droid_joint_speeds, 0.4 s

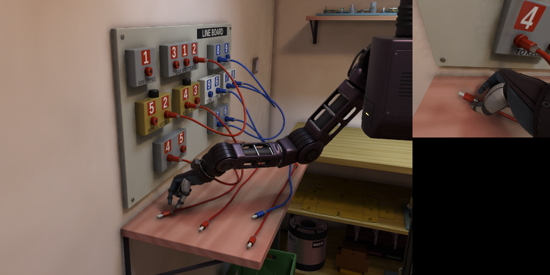R joints 32 3 -40 72 -11 -62 92, 608 10 37, 31 40 -86, 79 -62 0, 12, tips 12 22 105, 13 56 106, 5 37 62, -8 34 55, -18 33 50. Torso joints 822. Base. Camera 298 962 547, 21 -93 -30, -98 -22 0

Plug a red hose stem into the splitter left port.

[0.12, -0.16, 0.00, -0.49, -0.09, 0.25, 0.10, 0.85, 0.000, 0.000, 0.000, 0.000, 0.000, 0.000, 0.000, 0.000, 0.000, 0.000, 0.000, 0.000, 0.000, 0.000, 0.000, 0.000, 0.000, 0.000, 0.000]
